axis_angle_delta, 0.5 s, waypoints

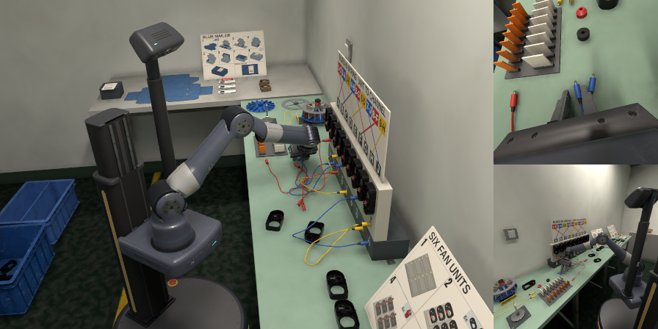R 242 624 16, -48 45 -75, 68 73 0, 22. Base. Camera 1049 -874 956, -51 70 -49, 83 56 -6

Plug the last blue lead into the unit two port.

position: -0.1 0.0 -0.2; rotation: -0.85 -0.13 -0.51 0.1; gripper: 0.0
base: 0.0 0.0 0.0
